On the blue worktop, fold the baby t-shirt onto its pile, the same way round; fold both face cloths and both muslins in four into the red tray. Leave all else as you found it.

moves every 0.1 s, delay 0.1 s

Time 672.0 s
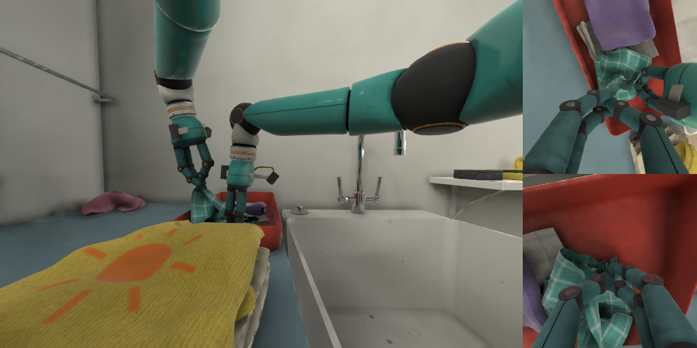C503 R486532345490599502486500401000t500498645i512506647m488495644e551478298 L464509352520597509589486457000t500501643i512496647m488504644e483449278 E497503

R500491501
R500487501
R500486502
R500487502t500526483i500477488m500485491
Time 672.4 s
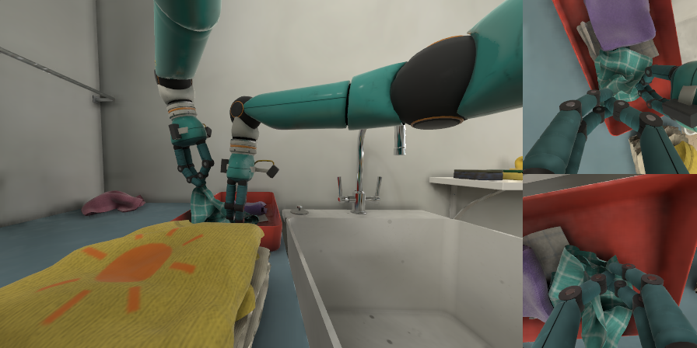C503 R486528345490599502486500401000t500498645i512506647m488495644e551476298 L464509352520597509589486457000t500501643i512496647m488504644e483449278 E497503

R500490501t500521488i500482491m500489494
R500493501t500515492i500486494m500493497
R500496501t500514493i500487495m500494497
R500499500
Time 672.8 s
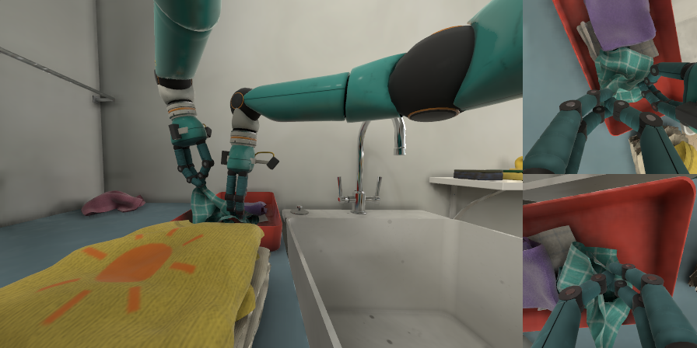C503 R486524346490599502486500401000t500498645i512507647m488496645e550474298 L464509352520597509589486457000t500501643i512496647m488504644e483449278 E497503

hold
hold
R501497499 L500499499499498500500
R502492499 L499497497499495499500
R502487498 L499495496499492499500e501492497
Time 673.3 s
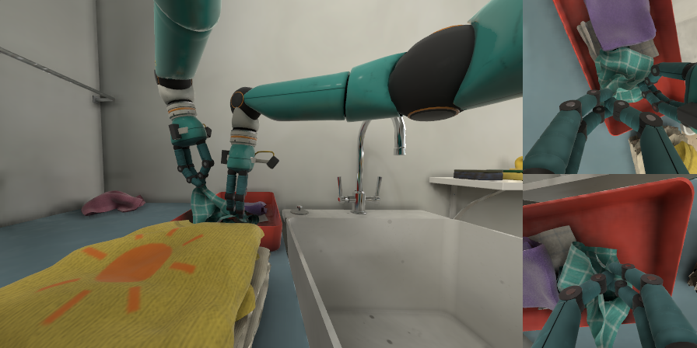C503 R486523345490599502486500401000t500498645i512507647m488497645e551473298 L464509351520598509590485458000t500501643i512496647m488504644e483449278 E497503

R503485497 L498494495498490499500e502492495
R503483497501500501500 L497493495498490499500
R502483497 L497493495498490499500
R502484497 L496492496498489499500i500525485
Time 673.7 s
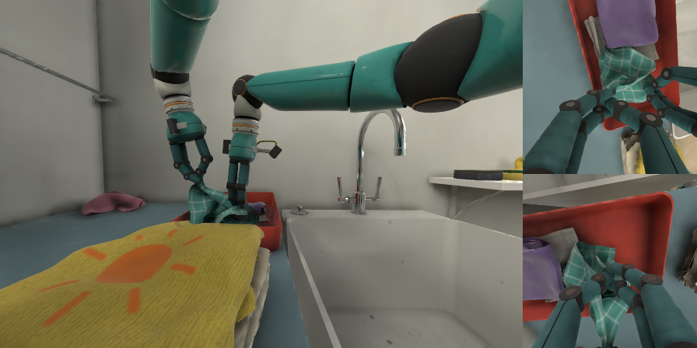C503 R487517344489599503486501401000t500498645i512507647m488497645e553470298 L463506349520597509594483471000t500501643i512496647m488504644e484447277 E497503

R501483497501500501500 L495491496498489499500
R501483498 L495490497498489499500
R501483498501500500500 L495490497498489500500
R500483497501500500500 L493490498498488500500
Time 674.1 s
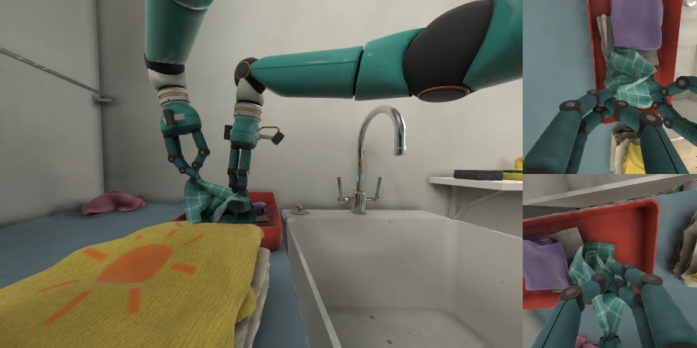C503 R488509343488599504486502401000t500498645i512507647m488497645e555467298 L462502348520597510597481487000t500501643i512496647m488504644e484445276 E497503

R499483497502500500500 L492489498498488500500
R499483498 L491488498498488500500
R499483498502500500500e500487499 L491488497498488500500
R499483498 L490487498498487500500
